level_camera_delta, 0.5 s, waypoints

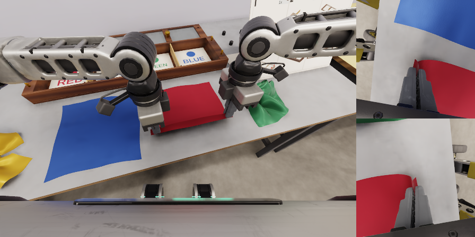R 153 350 240, 3 99 -11, 26 -11 -96, 2. L -63 350 186, 3 99 -10, -26 11 96, 2. Base. Head 0 58. Camera 408, 0 85 53, 100 0 0

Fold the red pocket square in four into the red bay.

R490477544487500497499 L489477544487500497499 B500500500
